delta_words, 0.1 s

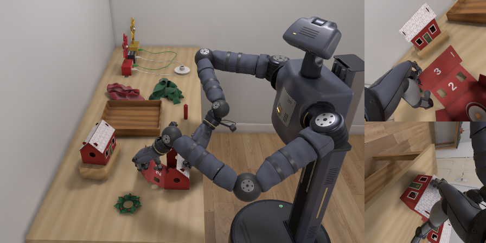R 24 925 1087, -65 73 20, -10 17 -98, 96, tips 15 -36 106, 21 129 107, 4 130 108, -13 130 105, -31 124 85. L -139 933 986, 1 100 0, 98 -1 -21, 28, tips 16 -17 106, 16 -77 108, 7 -43 74, -10 -40 66, -21 -39 60. Base. Camera 1022, 0 58 82, 100 1 0

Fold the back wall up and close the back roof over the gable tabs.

R right 0 tipaway 0t500500500i500500500m501500501r500500500l500501499 L right 31 up 18 near 4 cw 6 close 1t500500500i500501500m500500500r500500500l500500500 B500500500
